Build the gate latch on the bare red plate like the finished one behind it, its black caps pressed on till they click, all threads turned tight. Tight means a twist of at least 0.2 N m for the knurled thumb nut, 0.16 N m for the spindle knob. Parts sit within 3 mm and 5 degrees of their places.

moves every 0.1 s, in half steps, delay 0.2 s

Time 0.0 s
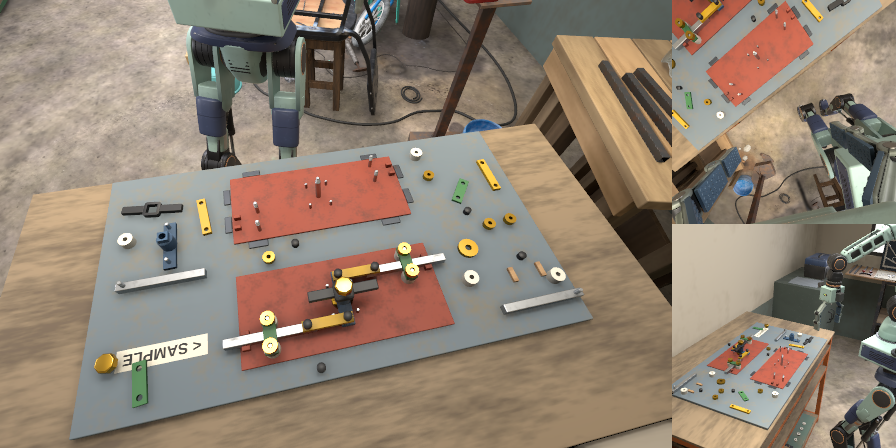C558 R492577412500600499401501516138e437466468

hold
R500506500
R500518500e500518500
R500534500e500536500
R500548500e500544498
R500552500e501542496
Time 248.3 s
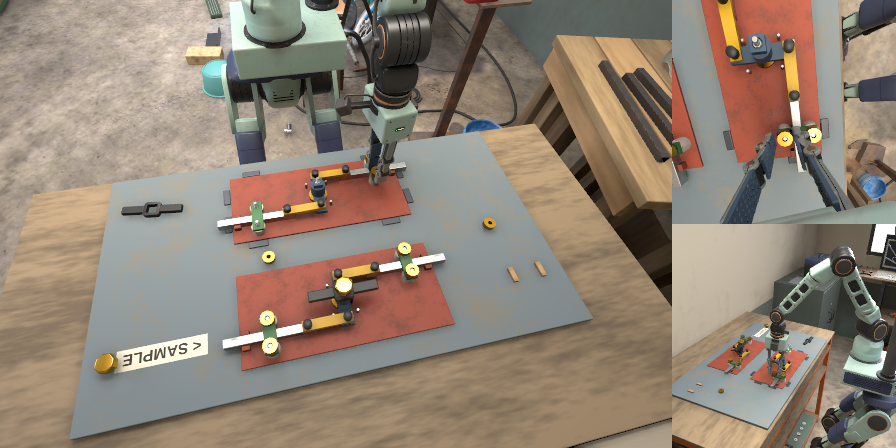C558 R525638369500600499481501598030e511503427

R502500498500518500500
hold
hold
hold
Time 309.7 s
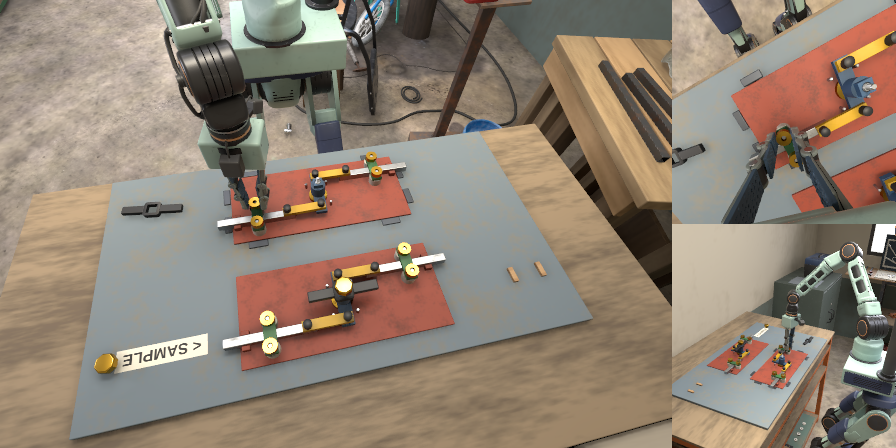C558 R461637346500600499598500481024e438505404

R500500500500618502500
R500500500500620500500
R500500500500622500500
R500500500502620500500
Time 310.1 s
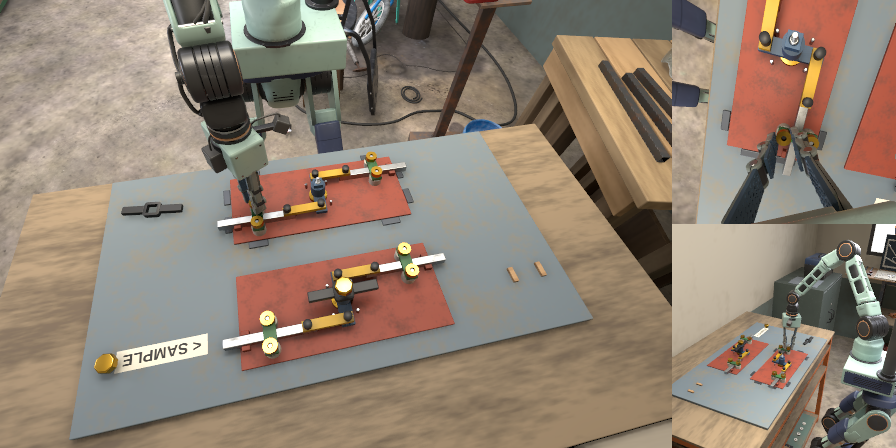C558 R461637346500600499546499411024e447502404

R500500498502620500500
R500500498500620500500
R500500498500622500500
R500500498500622500500
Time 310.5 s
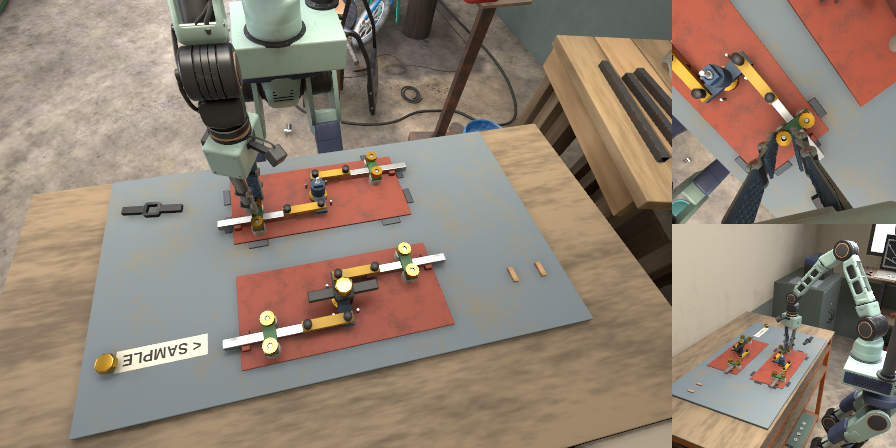C558 R461637346500600499460499408024e455501404

R500500498500620500500
R500500498500618500500
R498500498500620500500
R498500498500622500500
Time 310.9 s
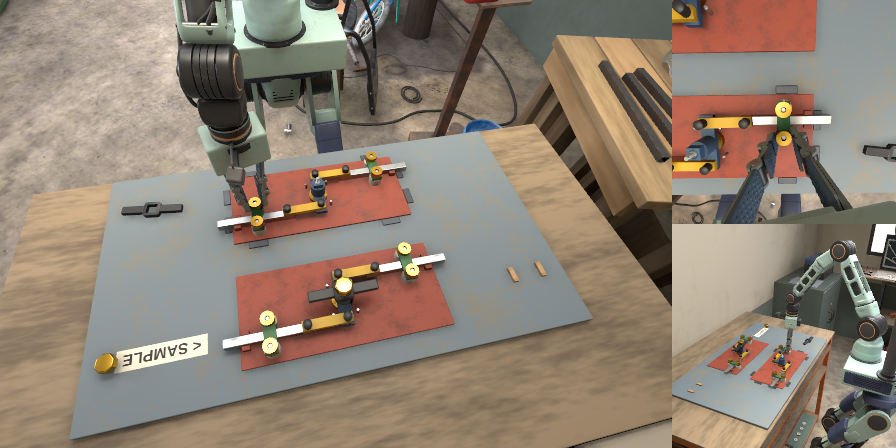C558 R461637346500600499401500486024e462500404

R498500498500620500500
R498500498500620500500
R498500498500622500500
R496500497500620500500
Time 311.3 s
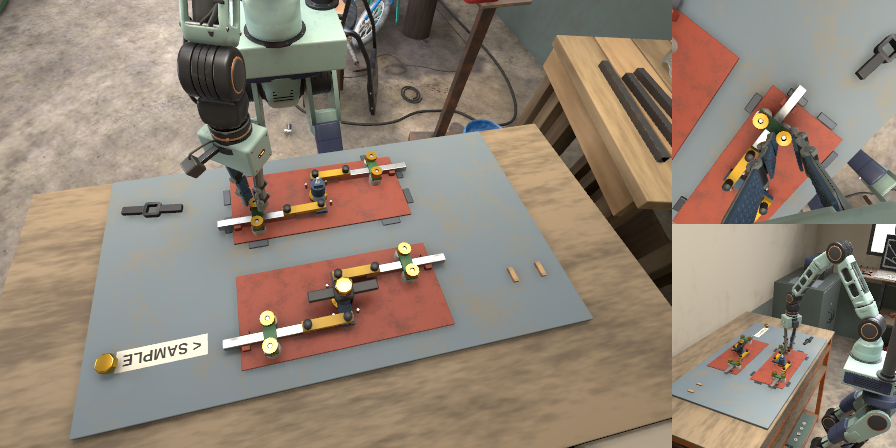C558 R461637346500600499420500560024e470501403

R496500497500620500500
R496500497500622500500
R496498497500622502500
R496498497500618502500
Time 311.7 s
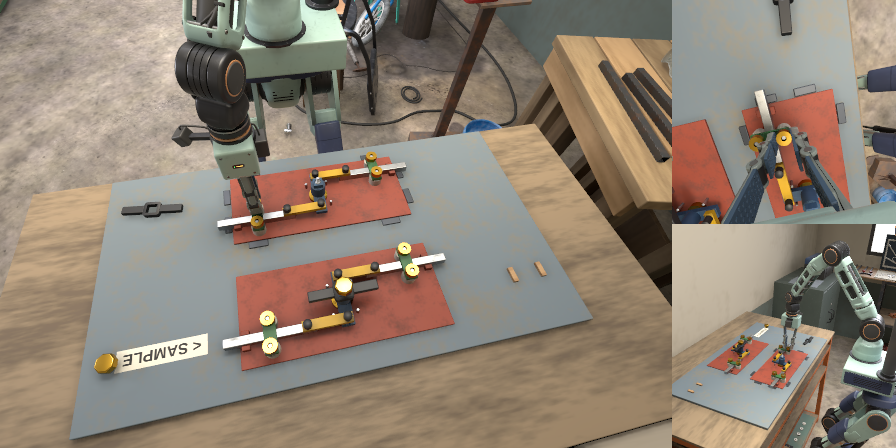C558 R461637346501600499498501600024e478502403

R496498497500620502500
R496498497500620500500
R498498498500618500500
R498498498500620500500
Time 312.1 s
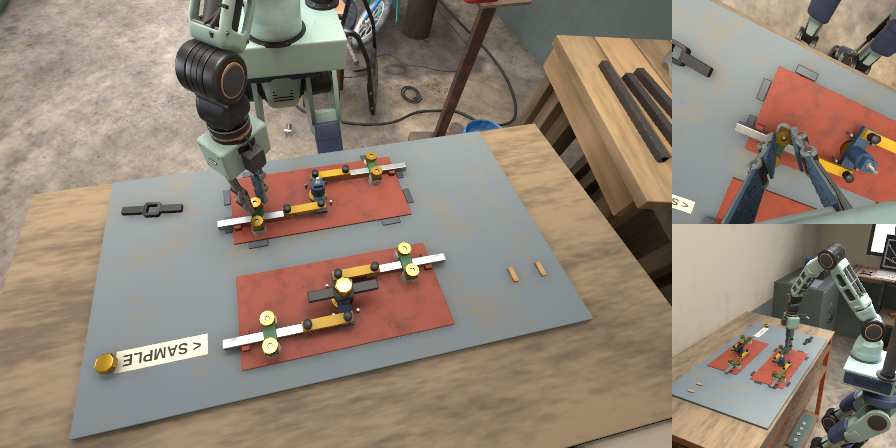C558 R461637346500600499577500564024e487504403

R498498498500620500500
R498498498502620500500
R498498498500612500500e552530496
R498498498500570500500
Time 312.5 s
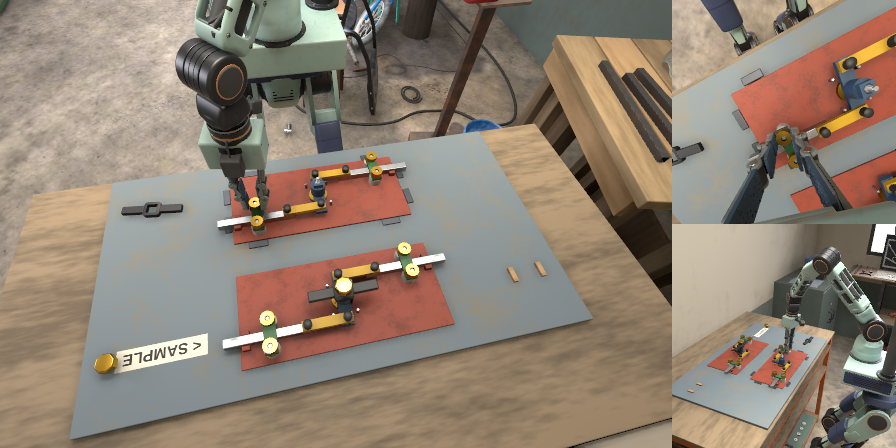C558 R461637346500600499598500480024e497509402

R498498498500526502500
hold
hold
R498498498500480500510
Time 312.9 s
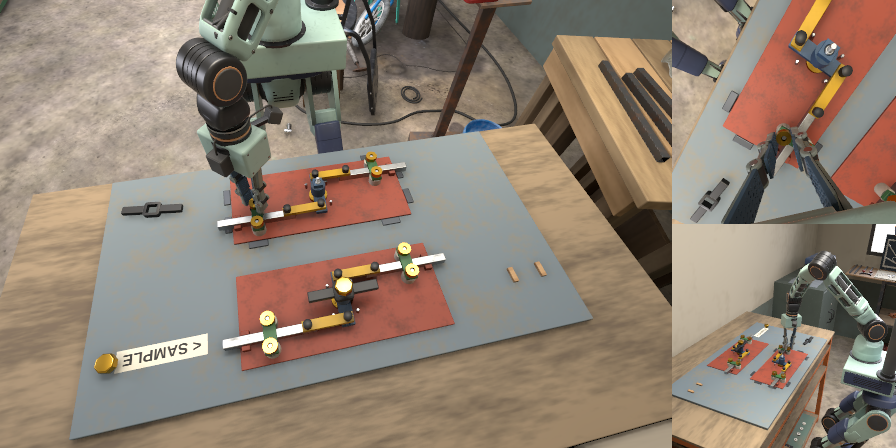C558 R461638346500600499587500451024e501512402

R498498498500456500506
R500500500500422500500
R500502502500394502500
R500500502500384502500
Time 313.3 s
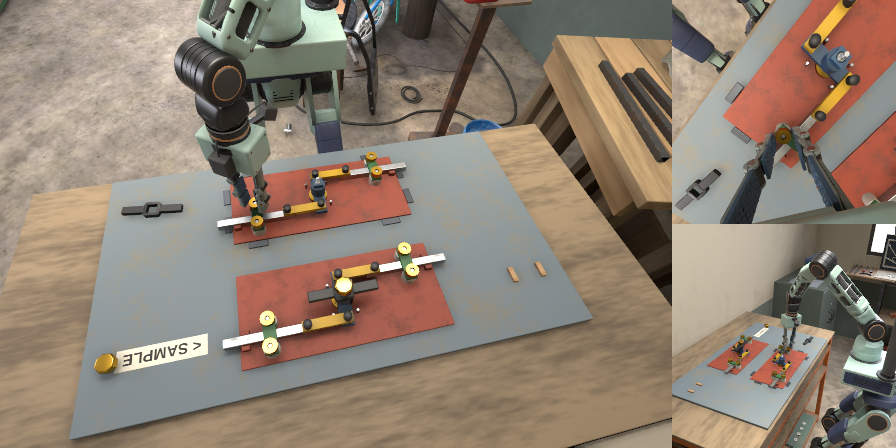C558 R461637346500600499598500481030e498509402

R500500502500382500500
R500500502502382500500
R500500500500380500500
R500500500500380500500
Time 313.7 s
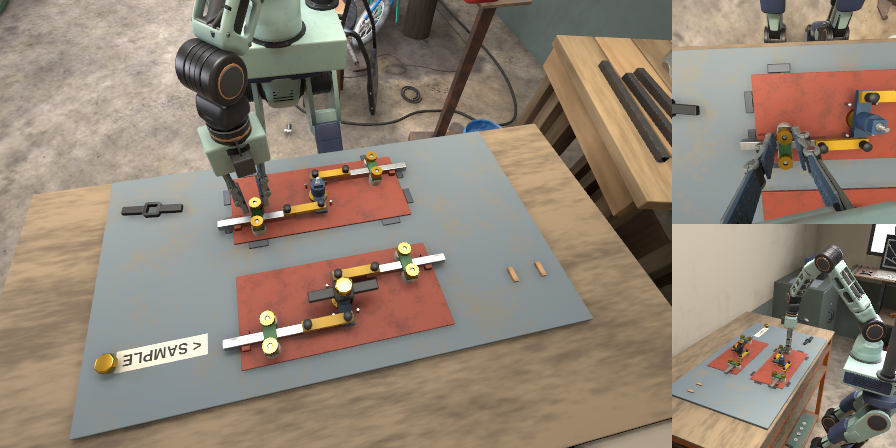C558 R461637346500600499578501563030e489505403

R500500502500384500500
R500500500500384500500
R500500500500382500500
R500500500500382500500
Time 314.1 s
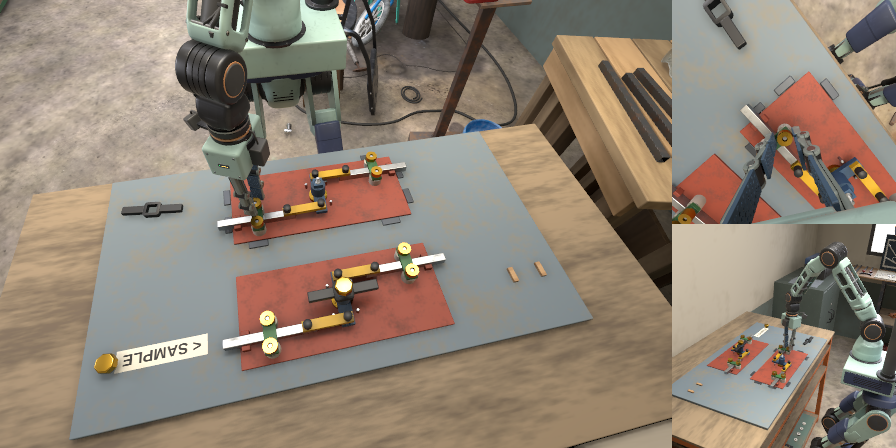C558 R461637346500600499500501600030e480502403

R500500500500382500500
R500500500500382500500
R500500500500382500500
R500500500502382500500
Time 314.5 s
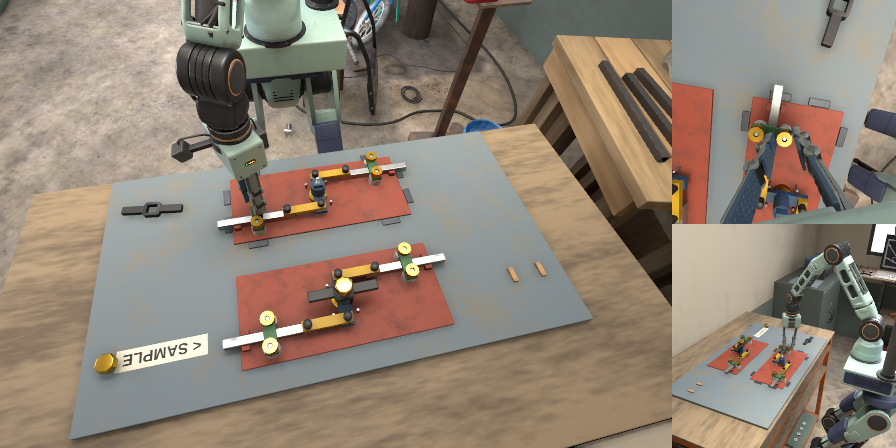C558 R461637346500600499422501563030e471501403

R500500500502380500500
R500500500500382500500
R500500500500382500500
R500500500500382500500
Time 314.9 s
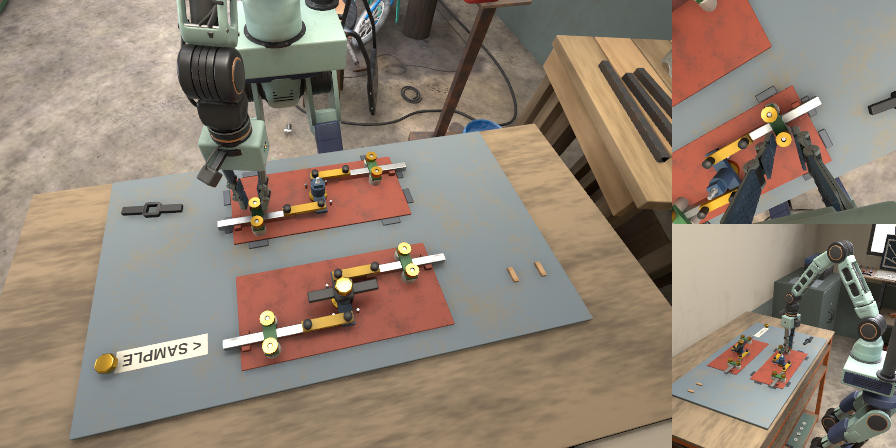C558 R461637346500600499402499480030e464500403

R500500500500384500500
R500500502500382500500
R502500502500380500500
R502500500502382500500
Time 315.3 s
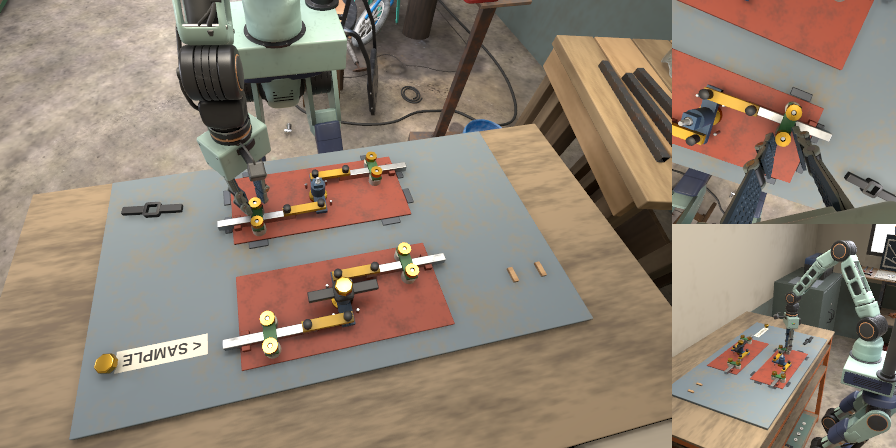C558 R461637346499600499464499407030e456501404

R500500500502390500500
R500500500500432498500
R500500500
R500500500500496500500
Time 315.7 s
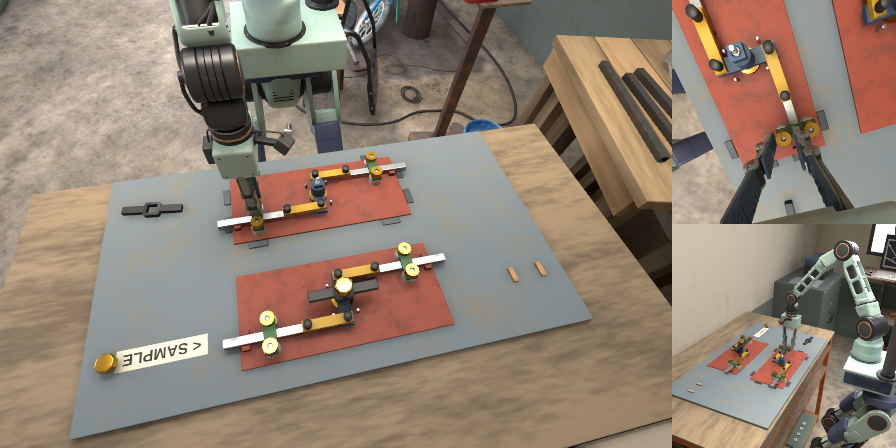C558 R461637346500600499525499403030e450502404

hold
R500500500500504500478
R500500500500522500500
R500500500500544500500
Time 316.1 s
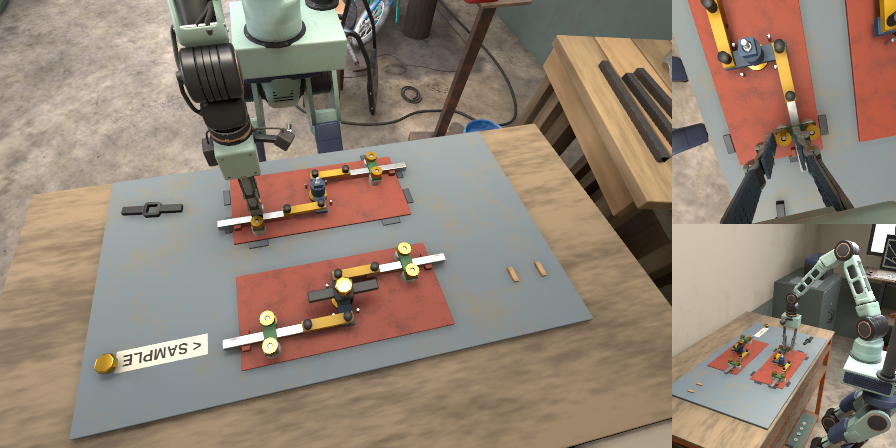C558 R461637346500600499526499404030e450502404

R500500498500576500500
R500500498500602500500
R500500498500616500500
R500500498500620500500
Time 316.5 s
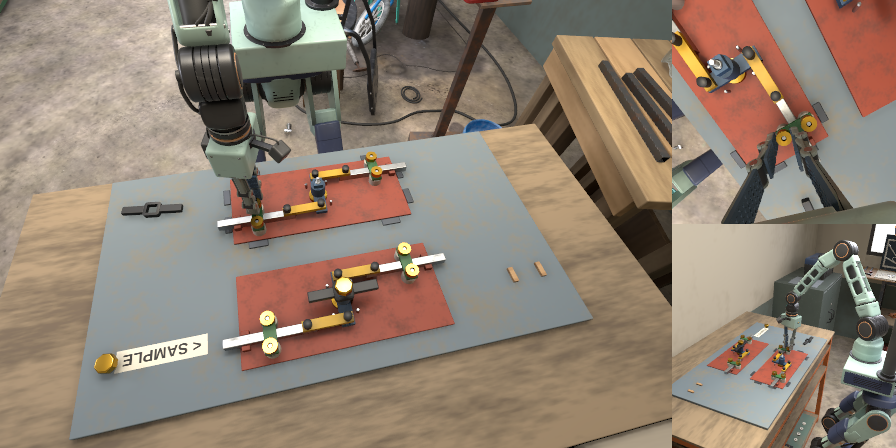C558 R461637346500600499464500407024e454501404

R500500498500618502500
R500500498500620502500
R498500498500618500500
R498500498498620500500
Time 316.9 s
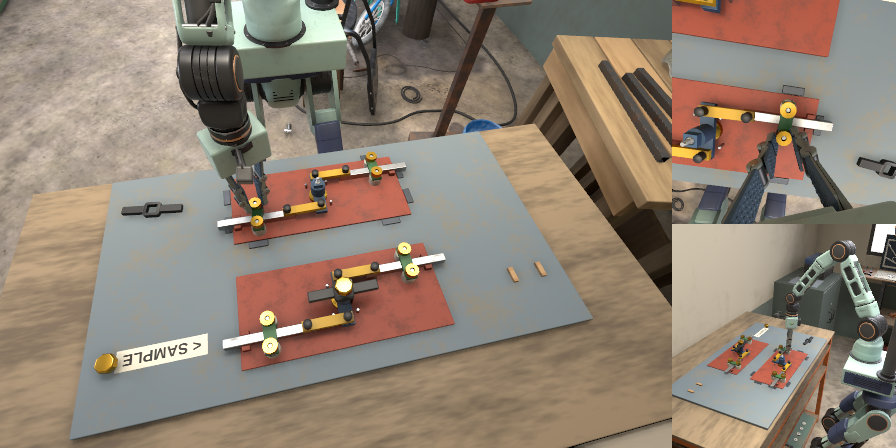C558 R461637346500600500405500470024e462500403

R498500498500618502500
R498500498500618502500
R498500498500620502500
R498500498500618502500
